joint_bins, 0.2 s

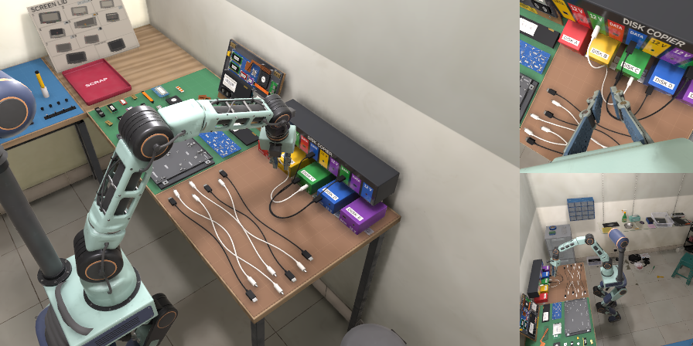R joints 14 24 13 87 10 55 -49, 620 22 148, 26 22 -94, 66 -75 1, 22. Torso joints 235. Base. Camera -32 -771 1082, 42 59 -69, 80 -59 -1

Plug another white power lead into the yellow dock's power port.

128 122 138 142 131 128 106 40 128 128 128 128
